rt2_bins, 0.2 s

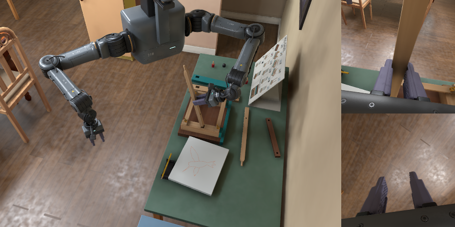R 334 -501 172, 5 3 -100, 2 -100 -3, 42. L 406 45 282, -58 -64 -50, -74 67 -1, 23. Base. Camera 1362 -541 1464, -60 27 -75, 44 90 -2

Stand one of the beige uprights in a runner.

0 128 128 128 128 128 128 142 128 128 128 128 128 128 255 128 128 128
